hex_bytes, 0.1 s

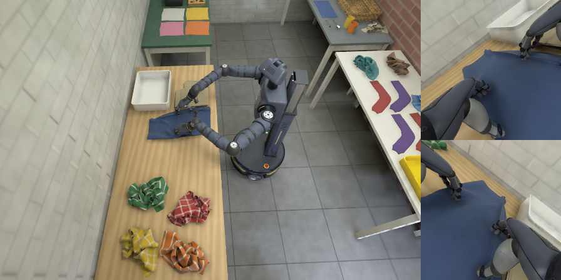R -213 1400 1129, 0 99 -14, -97 -3 -25, 85, tips 15 -3 124, 21 97 125, 4 97 125, -13 98 122, -27 94 107. L -205 1400 951, 0 99 14, 99 3 -17, 86, tips 15 4 125, 21 -97 125, 4 -97 125, -13 -97 122, -27 -96 106. Base. Camera 1423, -1 85 53, 100 1 0

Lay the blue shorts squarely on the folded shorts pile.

8008008008008008001DC8008008008008008008008008008017FD7F38008008007FD7FC8028008008001BD800800800800800800800800800800800800800800800800800800
